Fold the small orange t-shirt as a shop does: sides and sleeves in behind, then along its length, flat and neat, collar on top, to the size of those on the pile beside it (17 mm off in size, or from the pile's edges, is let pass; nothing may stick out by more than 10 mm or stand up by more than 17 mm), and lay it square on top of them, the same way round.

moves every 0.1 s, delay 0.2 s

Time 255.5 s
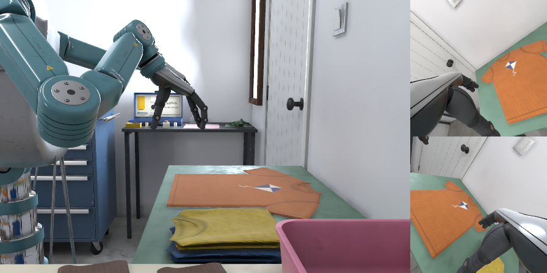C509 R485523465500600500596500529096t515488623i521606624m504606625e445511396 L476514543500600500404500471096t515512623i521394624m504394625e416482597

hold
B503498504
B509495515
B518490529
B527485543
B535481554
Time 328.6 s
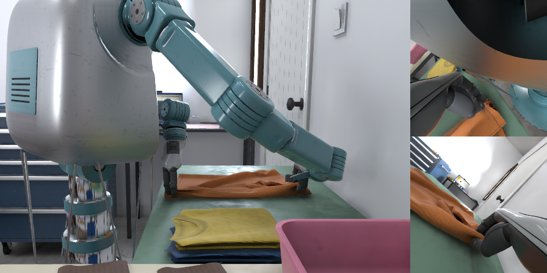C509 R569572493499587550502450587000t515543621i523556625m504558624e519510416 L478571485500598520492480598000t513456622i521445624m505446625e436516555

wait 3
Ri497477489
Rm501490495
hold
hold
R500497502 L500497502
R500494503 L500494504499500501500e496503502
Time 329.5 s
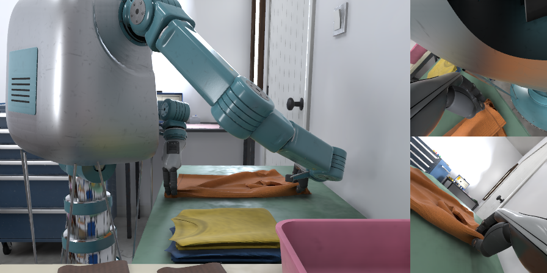C509 R569572493499587550502450587000t515542622i521556625m505557624e519510416 L478571485500598520492480598000t513456622i521445624m505446625e436516555

R500491503 L500491506498500501500
R500488504 L499489507498501500500
R501485506 L500486508
R501483507500500499500 L499484510498500500500
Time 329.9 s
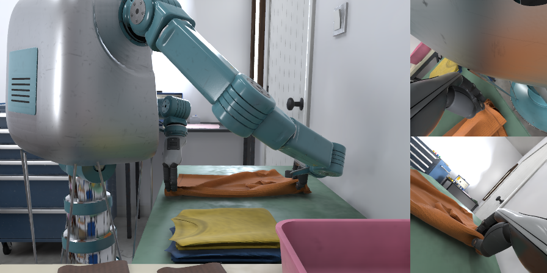C509 R569568495499587550502450587000t515542622i521556625m505557624e520508415 L478568488499598518493482598000t513456622i521445624m505446625e434516558

R500481508 L500481513497500500500
R500478510e507486494 L500479514497500500500
R500477512e509485495 L499478516496500501500
R500475514 L499476519496500501500e498490521
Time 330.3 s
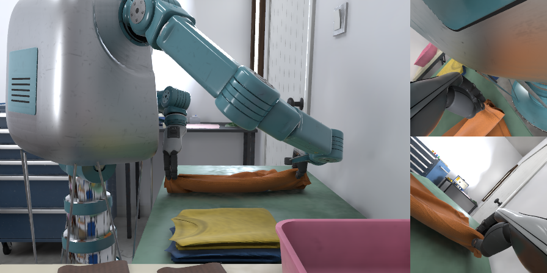C509 R569559499499587550502450587000t515542622i521556625m505557624e522503412 L478558493500599514493486599000t513456622i521445624m505446625e433514564

R500475517 L500476521496500500500e498488523
R500475518 L500475522496500500500
R500476519 L500476522496500500500
R500476521 L500477523496500500500
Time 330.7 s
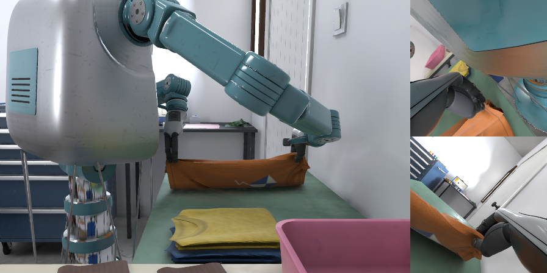C509 R569548506499587550502450587000t515542622i521556625m505557624e526497411 L478548502500600507493493599000t513456622i521445624m505446625e432510573

R500477523 L500477523496500500500
R499478523 L500477524496500500500
R500477523 L500477525496500501500
R499477524 L499478525495500501500
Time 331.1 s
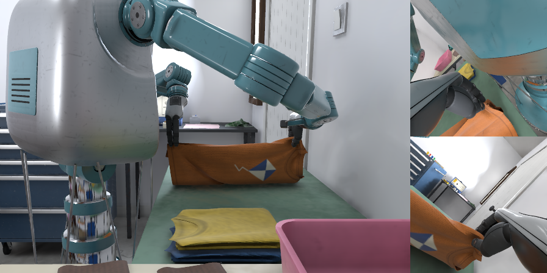C509 R569538516499587550502450587000t515542622i521556625m505557624e531494414 L478537512500600501493499600000t513456622i521445624m505446625e428507581

R500478525 L499478525496500500500
R499479525 L500479525496500500500
R499479524 L500479525496500500500
R500478524e511493516 L500479525496500500500
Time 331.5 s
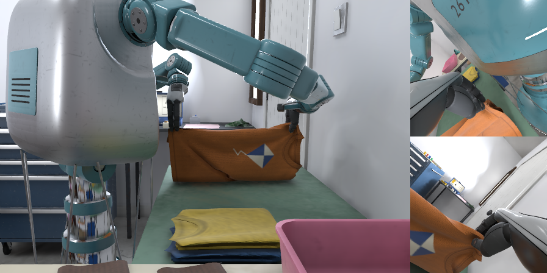C509 R569529527499587550502450587000t515542622i521556625m505557624e535491420 L478528523500600494493506600000t513456622i521445624m505446625e424503588

R500478524 L500479526496500500500
R500478525 L499479527496500501500
R499479526 L499479527495500501500
R499479526 L500479528495500500500
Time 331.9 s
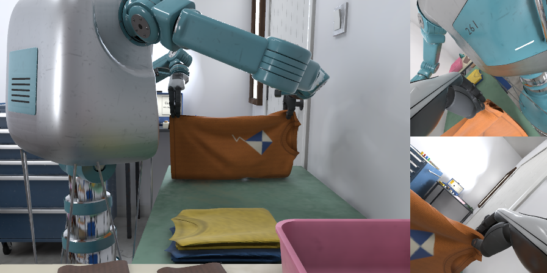C509 R569520536499587550502450587000t515542622i521556625m505557624e540489427 L477520533500599489493511599000t513456622i521445624m505446625e420499593

R499479526 L500479528496500500500
R499479526 L500479528496500500500
R500480526 L500480527496500500500
R500480526 L499481527496500500500
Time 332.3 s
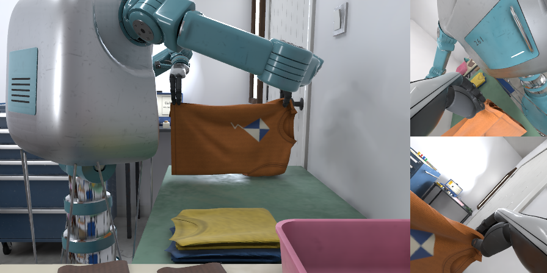C509 R568510549499587550502450587000t515542622i521556625m505557624e543489437 L477509546500598481493519598000t513456622i521445624m505446625e417495597

R500480525 L499480527496500500500
R499481524 L500480527496500500500
R500481524 L500481525496501500500
R500481523 L500482524496500500500
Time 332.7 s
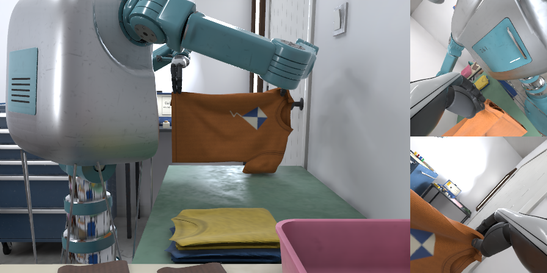C509 R568503558499587550502450587000t515542622i521556625m505557624e545487448 L477502556501597475493525597000t513456622i521445624m505446625e416490600

R499482522 L500482523496500501500
R499482521 L499482523496500500500
R500483519 L499485520496500500500
R500485516 L500486518497500500500e498484506
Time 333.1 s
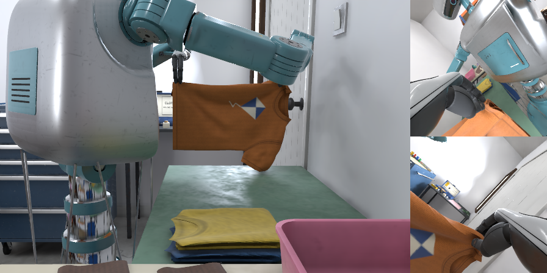C509 R568494569499587550502450587000t515542622i521556625m505557624e546484459 L477493567500595468493532595000t513456622i521445624m505446625e416486601

R500488514 L500488515498500500500e498482507
R500490512 L500489513498500500500e499487504
R499491510 L500491511498500500500e501492501
R500492508 L500493509498500500500
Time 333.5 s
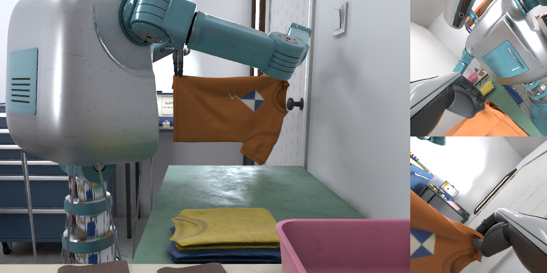C509 R568489575499587550502450587000t515542622i521556625m505557624e546481466 L477488574500593464493536593000t513456622i521445624m505446625e415480604

R500494506 L500495506
R500496505 L500496505499500500500
L500497503
hold
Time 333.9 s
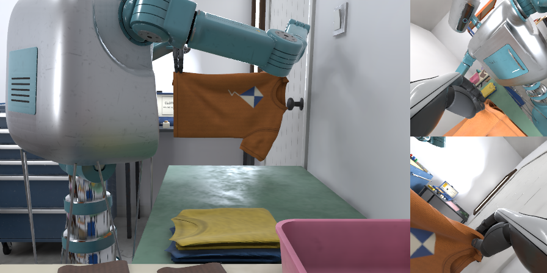C509 R568487577499587550502450587000t515542622i521556625m505557624e546479469 L477486576500593463493537593000t513456622i521445624m505446625e416478604

hold
hold
hold
hold
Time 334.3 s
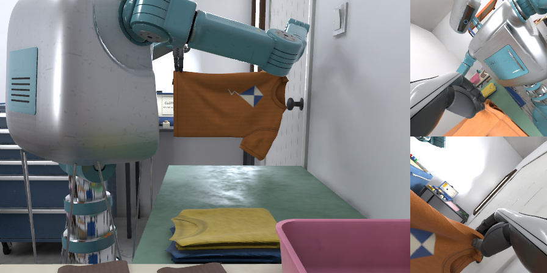C509 R568487578499587550502450587000t515542622i521556625m505557624e546479469 L477485576500593463493537593000t513456622i521445624m505446625e416478604

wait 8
Rt505529485
hold
hold
Rm500489496
Ri499476488
Rm500489495
hold
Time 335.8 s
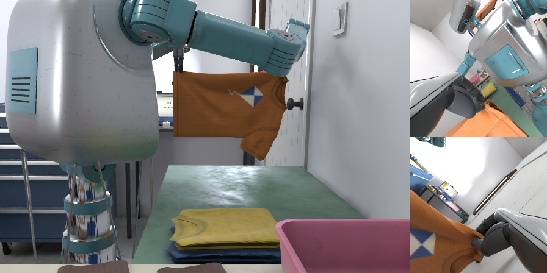C509 R568487578499587550502450587000t515542622i521556625m505557625e546479469 L477485576500593463493537593000t513456622i521445624m505446625e416478604

Ri499475488
hold
Rt505530484
Rm500489494
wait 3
Rm501489495
hold
R500500501 L500500501
R501501503 L500501503
R501503505 L500501505
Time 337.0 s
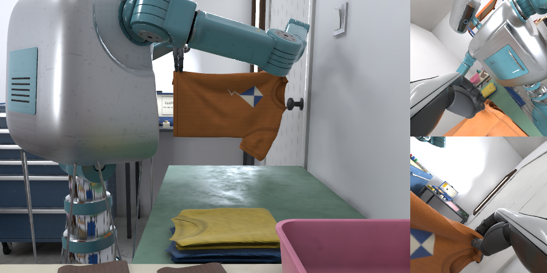C509 R568487578499587550502450587000t515542622i521556625m504556625e546479469 L477485576500593463493537593000t513456622i521445624m505446625e416478604

R501504507 L499502507501500500500
R501505507 L499502507e496494503
R501506507501500500500 L499503506502500500500e495492504
R501507505 L499505505e496495503
